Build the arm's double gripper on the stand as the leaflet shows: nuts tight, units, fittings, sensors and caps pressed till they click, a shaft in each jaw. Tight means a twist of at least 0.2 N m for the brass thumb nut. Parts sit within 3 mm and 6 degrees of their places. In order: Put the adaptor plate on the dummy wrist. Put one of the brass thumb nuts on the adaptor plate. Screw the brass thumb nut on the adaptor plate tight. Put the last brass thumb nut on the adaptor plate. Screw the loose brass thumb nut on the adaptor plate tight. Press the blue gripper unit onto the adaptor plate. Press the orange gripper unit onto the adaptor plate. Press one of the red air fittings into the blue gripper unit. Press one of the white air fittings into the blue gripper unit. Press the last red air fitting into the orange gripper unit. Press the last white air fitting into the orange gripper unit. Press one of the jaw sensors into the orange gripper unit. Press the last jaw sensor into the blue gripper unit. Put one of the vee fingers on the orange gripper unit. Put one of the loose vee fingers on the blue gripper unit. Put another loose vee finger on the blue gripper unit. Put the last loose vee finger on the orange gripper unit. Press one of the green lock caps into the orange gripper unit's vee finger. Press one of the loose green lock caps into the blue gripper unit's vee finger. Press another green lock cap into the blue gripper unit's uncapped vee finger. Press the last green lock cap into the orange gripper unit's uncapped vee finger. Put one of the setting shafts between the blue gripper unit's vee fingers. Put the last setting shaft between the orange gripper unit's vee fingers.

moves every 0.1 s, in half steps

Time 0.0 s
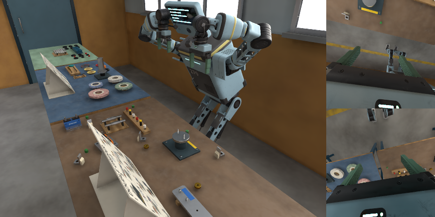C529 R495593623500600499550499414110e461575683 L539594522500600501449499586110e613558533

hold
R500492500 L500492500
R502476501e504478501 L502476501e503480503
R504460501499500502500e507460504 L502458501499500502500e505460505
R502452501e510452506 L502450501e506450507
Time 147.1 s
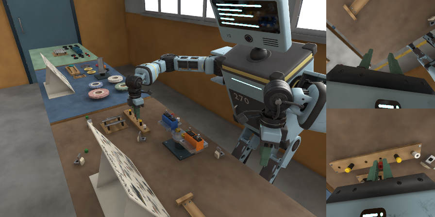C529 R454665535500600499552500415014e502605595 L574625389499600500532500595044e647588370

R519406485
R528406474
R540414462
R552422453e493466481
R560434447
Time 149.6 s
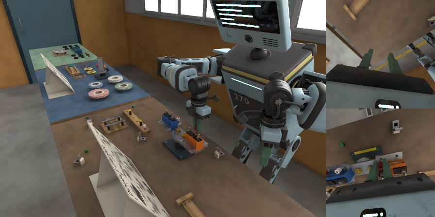C529 R532648466500600499552499415014e498594535 L574624389499600500532500595044e646588370

R500510500
hold
hold
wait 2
R497504497
R495506495
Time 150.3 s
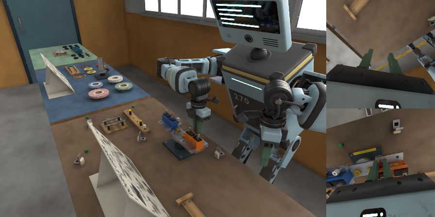C529 R531649465500600499552499415014e498595535 L574625389499600500532500595044e646588370

R495510497
R498512499
R500514500
R500516500
R500522500
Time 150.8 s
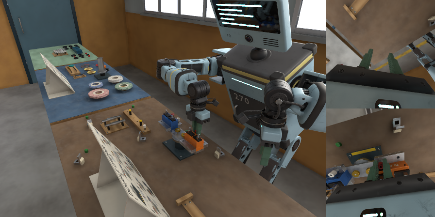C529 R531652465500600499552499415014e498597535 L574625389499600500532500595044e647588370

R500514500
R498512501
hold
hold
R498504501
R498498501
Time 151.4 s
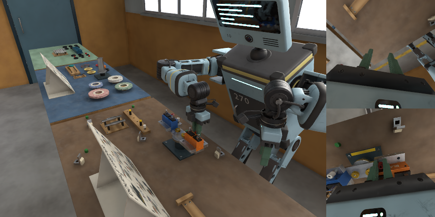C529 R531653465500600499552499415014e498597534 L574625389499600500532500595044e646588370

R500496500
hold
hold
R498496501500500500519
hold
hold
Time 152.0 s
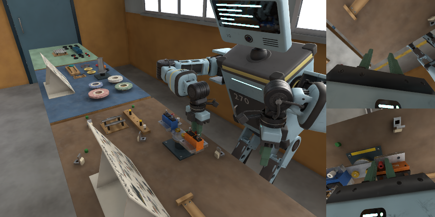C529 R531652465500600499552499415030e498597535 L574624389499600500532500595044e646588370

hold
R502498499
R502476499
R500450500
R497426503e505454503
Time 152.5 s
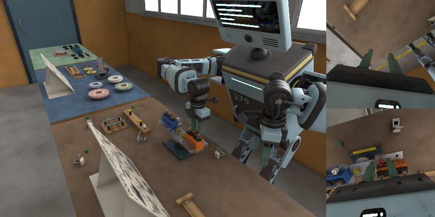C529 R531647465500600499552499415033e498594535 L574625389499600500532500595044e646588370

R491414506
R471424522
R448444539
R430464554
R418484564
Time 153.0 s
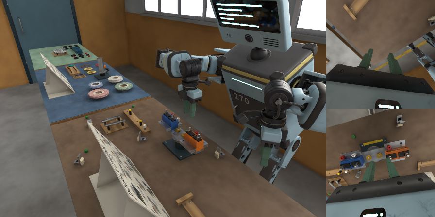C529 R520629473500600499552499415033e496586545 L574625389499600500532500595044e647588370

R414502567
R414512567e495510580
R414520567
R414524565
R418534564
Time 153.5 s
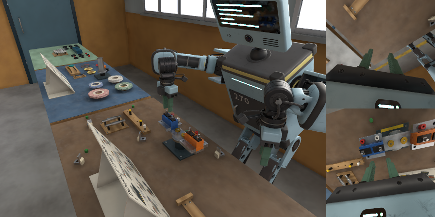C529 R497632491500600499552499415033e495590567 L574625389499600500532500595044e647588370

R420540563
R421544561
R422550558
R428560555e509522541
R435570551e509522535
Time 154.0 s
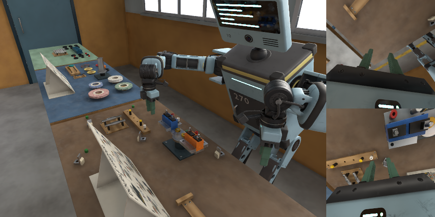C529 R475646507500600499552499415033e497598581 L574624389499600500532500595044e647588370

R451576540
R466576526
R481562513
R493540504
R500518500
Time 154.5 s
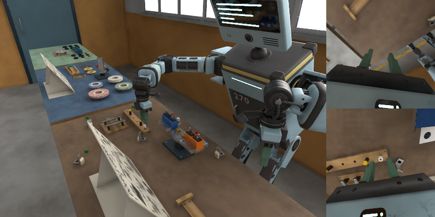C529 R466663514500600499552500415033e497605584 L574625389499600500532500595044e647587370

R502506499
hold
hold
hold
R502520499
R504540501
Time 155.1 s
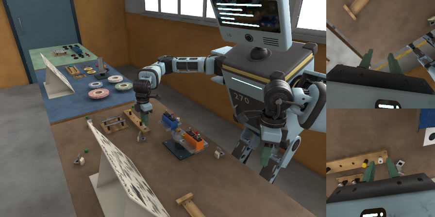C529 R467667514500600499552500415033e497605584 L574624389499600500532500595044e647587371

R502542501
R500530500
R500516500
hold
hold
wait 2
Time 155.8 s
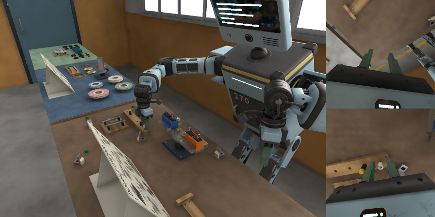C529 R467672514500600499552500415033e498608584 L574625389499600500532500595044e647587371

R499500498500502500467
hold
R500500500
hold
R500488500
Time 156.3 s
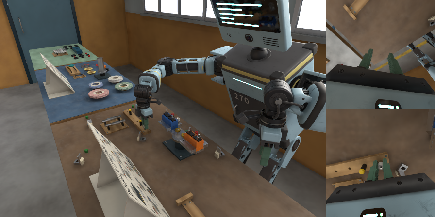C529 R467672514500600499551500414014e498608584 L574625389499600500532500595044e647587371

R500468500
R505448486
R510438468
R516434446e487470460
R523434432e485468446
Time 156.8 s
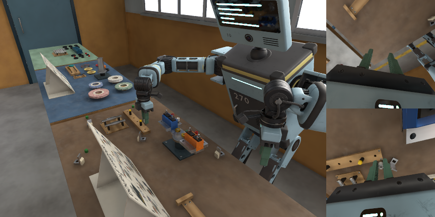C529 R469659507500600499551499414015e496603579 L574625389499600500532500595044e647588370

R533436423e488472439
R539440421e491472436
R545446422
R552450424
R557450427
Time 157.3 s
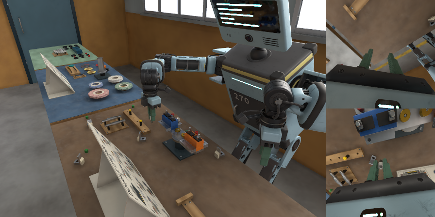C529 R481643486500600499551500414014e494596561 L574625389499600500532500595044e647588371

R564452429
R569456432
R574460435499498498500
R577464440e512474439
R584470444e515472442
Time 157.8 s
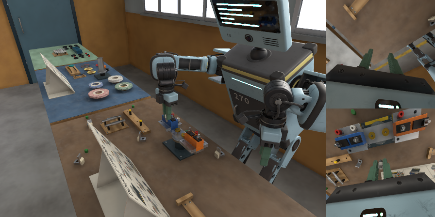C529 R500631468500600499552499414014e496589544 L574625389499600500532500595044e647588371

R590476449
R594484456
R598494463
R599508469
R591528477
